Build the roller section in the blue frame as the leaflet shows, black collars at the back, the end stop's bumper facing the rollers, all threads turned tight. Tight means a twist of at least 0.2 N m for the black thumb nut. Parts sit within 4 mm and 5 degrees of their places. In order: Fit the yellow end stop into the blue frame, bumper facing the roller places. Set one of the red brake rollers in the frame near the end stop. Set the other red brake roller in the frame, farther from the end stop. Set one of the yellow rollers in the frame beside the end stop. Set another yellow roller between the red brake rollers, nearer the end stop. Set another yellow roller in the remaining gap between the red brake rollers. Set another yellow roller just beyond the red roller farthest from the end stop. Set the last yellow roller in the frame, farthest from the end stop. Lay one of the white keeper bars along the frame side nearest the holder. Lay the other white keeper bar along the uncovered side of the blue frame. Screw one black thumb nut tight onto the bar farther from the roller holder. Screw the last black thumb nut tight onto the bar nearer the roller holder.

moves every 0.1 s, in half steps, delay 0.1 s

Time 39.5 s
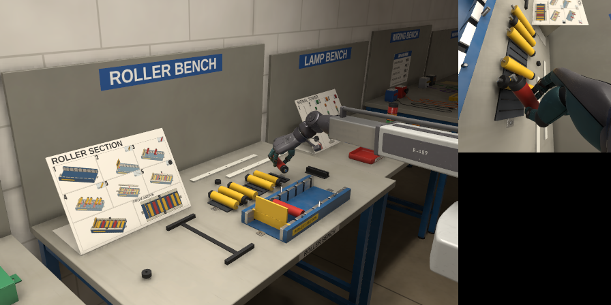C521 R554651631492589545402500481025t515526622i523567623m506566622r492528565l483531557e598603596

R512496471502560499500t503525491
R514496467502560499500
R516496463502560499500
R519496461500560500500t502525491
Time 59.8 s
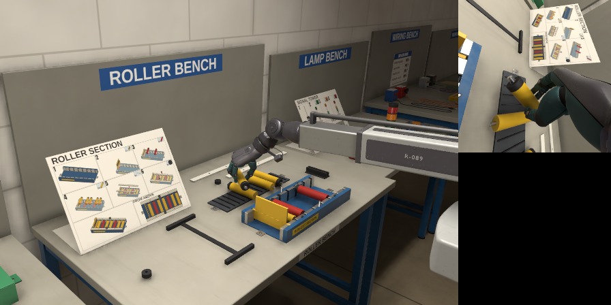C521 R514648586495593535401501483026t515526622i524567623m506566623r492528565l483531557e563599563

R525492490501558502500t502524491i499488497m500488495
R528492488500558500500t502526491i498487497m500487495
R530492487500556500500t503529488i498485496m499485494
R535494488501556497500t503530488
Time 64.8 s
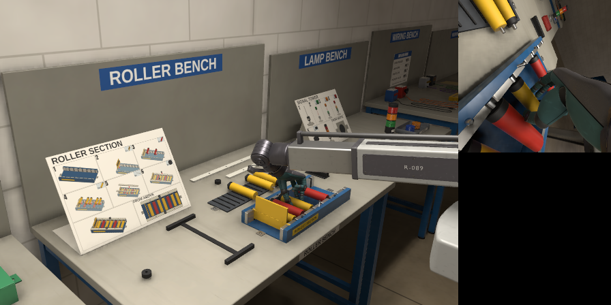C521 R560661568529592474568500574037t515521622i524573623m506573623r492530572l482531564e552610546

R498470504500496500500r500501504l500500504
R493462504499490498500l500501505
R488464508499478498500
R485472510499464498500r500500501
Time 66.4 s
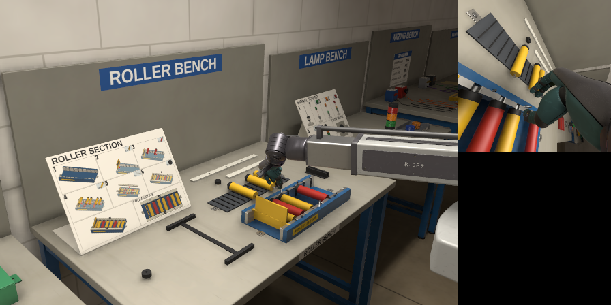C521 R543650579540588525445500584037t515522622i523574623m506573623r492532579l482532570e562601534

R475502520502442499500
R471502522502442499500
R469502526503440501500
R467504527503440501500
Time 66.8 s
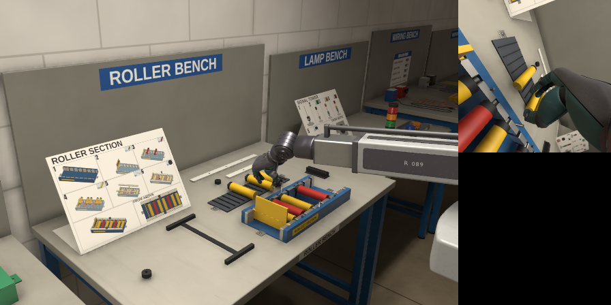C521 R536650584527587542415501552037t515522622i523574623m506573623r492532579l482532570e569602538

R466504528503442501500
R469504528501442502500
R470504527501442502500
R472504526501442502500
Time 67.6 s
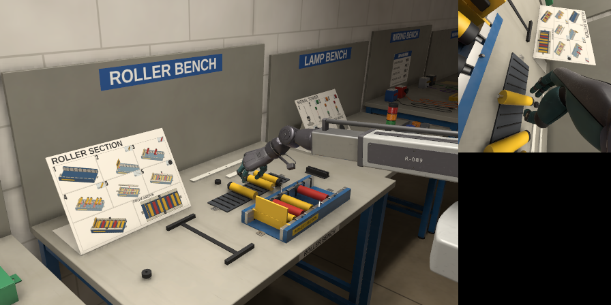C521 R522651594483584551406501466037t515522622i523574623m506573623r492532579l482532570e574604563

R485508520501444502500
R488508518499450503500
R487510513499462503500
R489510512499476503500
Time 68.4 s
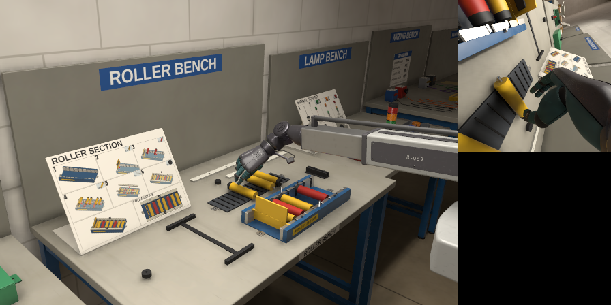C521 R516654599459583538432500426037t515522622i523574623m506573623r492532579l482532570e570608584

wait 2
R500506500
R498516501500498500500
R499526503
R499534503
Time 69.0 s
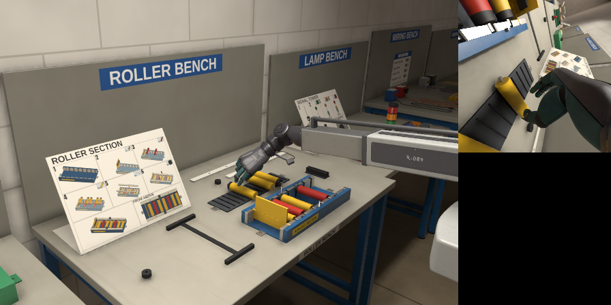C521 R516656598459583538433500426037t515522622i523574623m506573623r492532579l482532570e570609584

R500534500
R500532500
R501524502
R501514502
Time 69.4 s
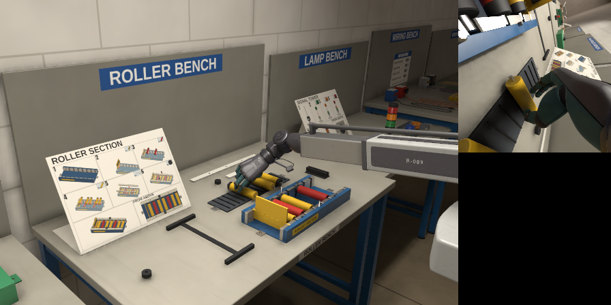C521 R516664599459583538433500426037t515522622i523574623m506573623r492532579l482532570e570616584

R501508502
hold
hold
hold
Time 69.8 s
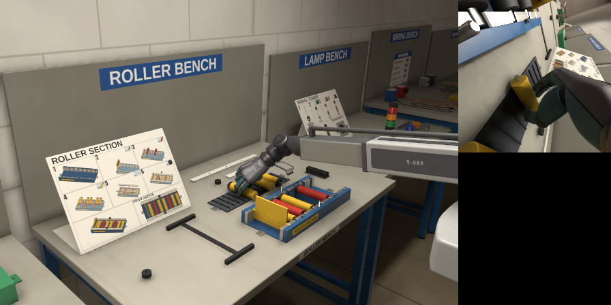C521 R516666599459583538433500426037t515522622i523574623m506573623r492532579l482532570e570618584

Rt500504500i500494500m500496500
Rt500506500i500493500m500494500
Ri500493500m500494500
Rt500502499i500497499m500499499
Rt501516495i499491498m500493497r500499497l501500499
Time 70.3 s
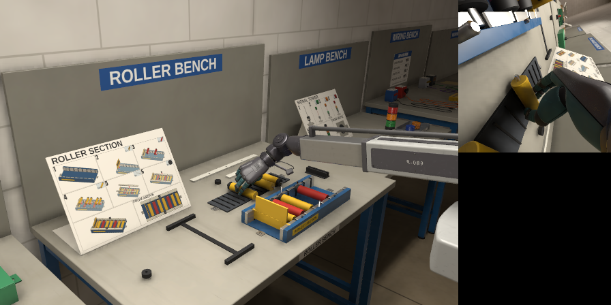C521 R516666599459583538433500426029t515524623i524568624m506568623r492532579l482532570e570618584

Rt503530488i498484496m500487494r500499496l501499496
Rt505538482i497479494m499482492r500499496l502499496
Ri497478494r500499496l502499496
R500494500t505538482i497477493m499482493r500499496l502500496
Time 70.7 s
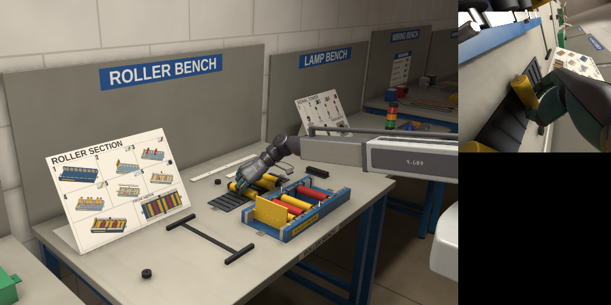C521 R516666599459583538433500426025t515527621i523567623m506566622r492531575l483531566e570618584

R500484500t505537482r500499496l501499496
R503464501t504534484i498478494m500484494r500499496l501499496
R504442499t504530487i499482495m500487495r500499496l500499496
R517432493t503526490i499484496m500490496r500499496
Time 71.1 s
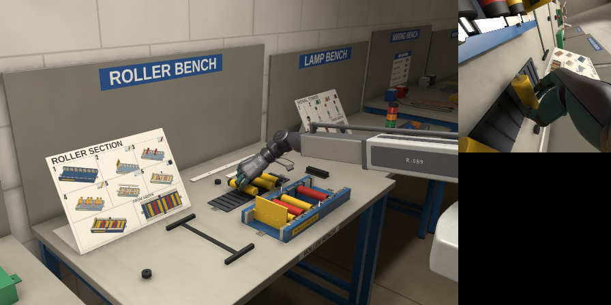C521 R516660599459583538433501426024t515527622i523567623m505566622r492529571l484530561e570614584

R539436486t502522492i499487497m500492497r500499496
R562448478t502519494i499488498m500493498r500499496l500501499
R581464470t502517495i499489498m500494498r500500496l500501499
R594480461t502516495l500501499
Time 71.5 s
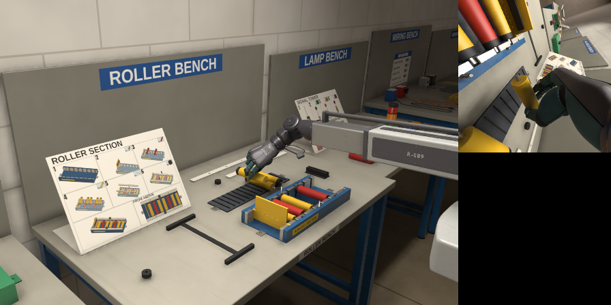C521 R527647594459583538433501426026t515526622i524567623m506567623r492528567l483530558e578602580

R602490458t502515496i498490498m500495498r500500497l500501499
R606496457r500500497
R606500457t502519494i498489497m500493498
R599504460t502521493i498488497
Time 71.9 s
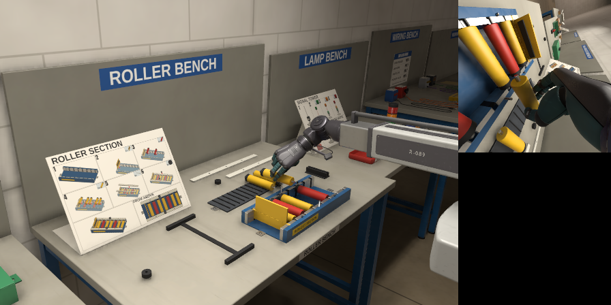C521 R549645585459583538433500426026t515525622i524567623m506566622r492528564l483531557e599600570

R587508465t502523492i498486497m500491497
R570518472t503525491i498485497m500490497
R552532480t503526490i498484496m500489496
R531536489t503525491i498485496m500490496
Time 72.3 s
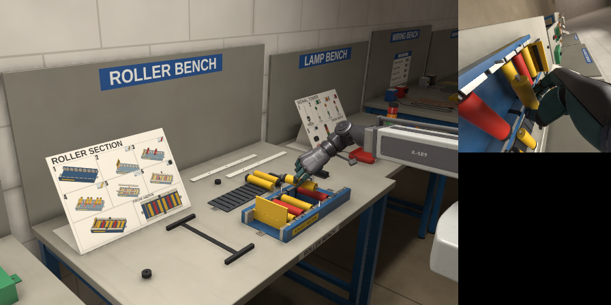C521 R567648577459583538433500426025t515526622i524567623m506566623r492528564l483531556e616601560

R514532496t503523492i498486497m500491497
R504522502t503522493i498487497m499492497
Rt503521493
Rt502520494i499488498m500493498
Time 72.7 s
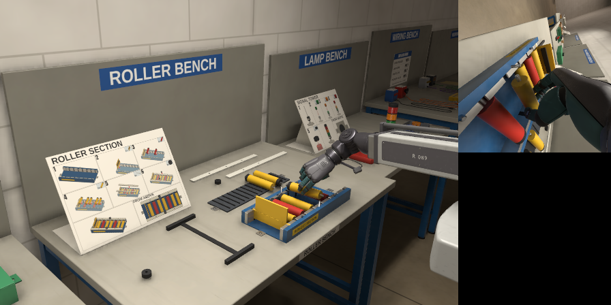C521 R570654576459583538433500426025t515526622i524566623m506566623r492528564l483531556e620606559

R500500500t502519495
Rm500494498
Rt502517495i498490498
Rt502515496i498493499m499497499
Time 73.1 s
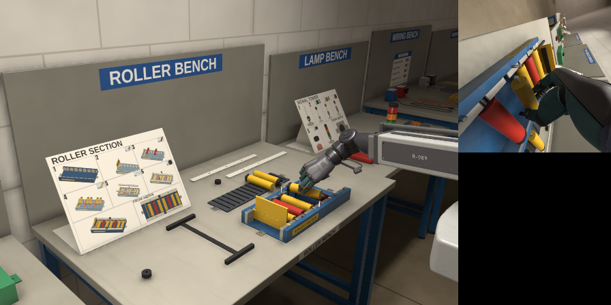C521 R570654576459583538433500426025t515525623i525565623m506565623r492528564l483531556e620606559

R498508501502502503500t502513497i498494499m500498499
R498518501505504504500t502512497l501500501
R500524500505504504500t502511497i499494499r499501499
R500526500l501500502
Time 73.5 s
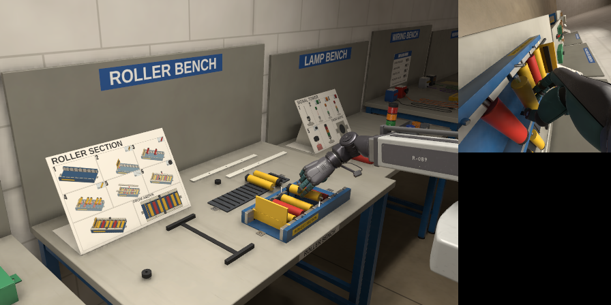C521 R570657576458581540432501427026t515524623i524566623m506566623r492528564l483531556e620608557

R500524500501502502500t502512497
R500520500t502516496i499493499m500497499l501500501
R501510502t503518495i499491498m500495499
R499502503r500500498
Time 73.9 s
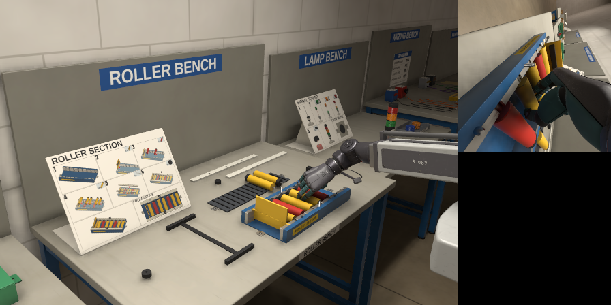C521 R570661576458580541431501428026t515525623i524566623m506566623r492529565l483531557e621613556

Rt502516495
Rt502515495m500495498
Rt502511497i499493499m500497499r500500499
Rt501504500i500498500m500499500l500500501
Rt500500501i500501500m500501500r499500500l500500501
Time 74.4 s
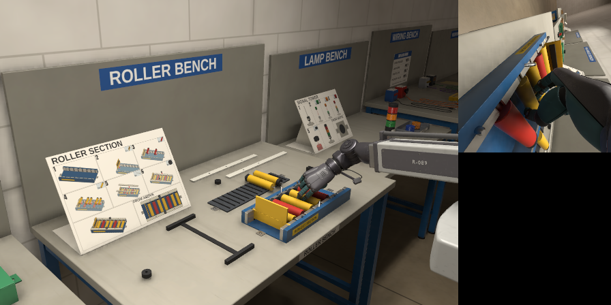C521 R570661576458580542431501428026t515525623i524567623m507566623r492529564l483531557e621613556

Rt500499500r499500500l500500501
Ri500501500m500501500l501500500
Rt500499499i500501500m500501500l501500500
Rt500497499i500505500m500503500r500500499
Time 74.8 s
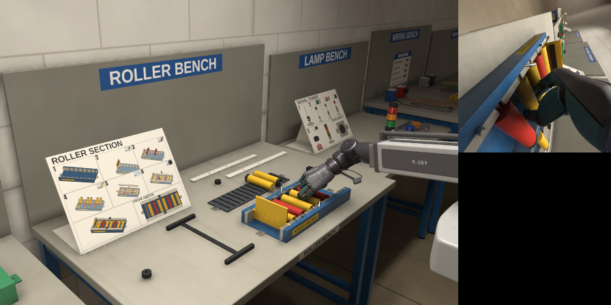C521 R570661576458580542431501428030t515523623i524568624m507567623r492529565l483531557e621613556

Rt500495499i500508499m500506500r500500503l500500504
Rt500498500i500506500r500501507l500500505
Rt500501500r500501506l500501509
Ri499499499l500500505
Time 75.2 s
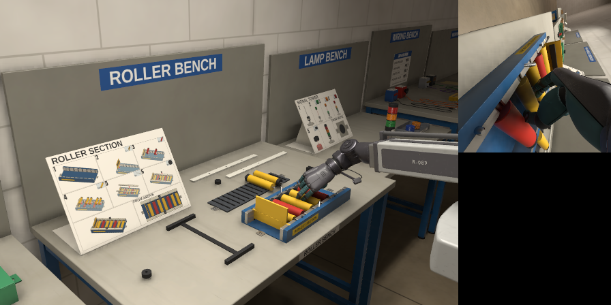C521 R570661576458580541431501428039t515520622i524575624m507572623r492529568l482531560e621613556

Ri499498499r500501503l500500506
Rr500501503l500500505
R501490502l500501506
R499476503r499501503l500501502
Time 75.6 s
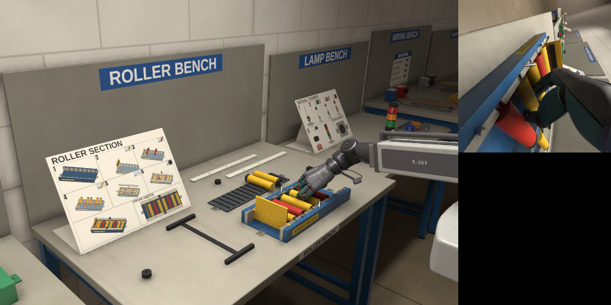C521 R570661576458581541431501428036t515522622i523573623m507573623r492530575l482531567e621613556

R498462504r499501503l500501502
R494454509l500501502
R484456523r500500501
R474464537
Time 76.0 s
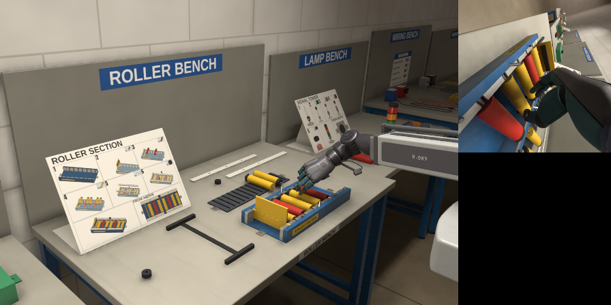C521 R569652577458581542431501428036t515522622i523573623m507573623r491532578l481532570e621607557

R471474539
R467478541499498498500
R459484547
R447490557497498499500
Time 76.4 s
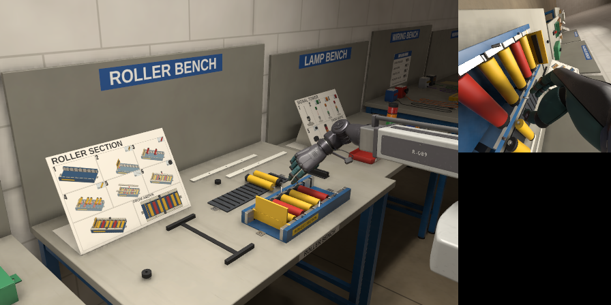C521 R562646586458581541431501427036t515522622i523573623m507573623r491531578l481532571e615601565

R437496571
R428502582499500498500
R424512587499498498500
R429520584499498498500
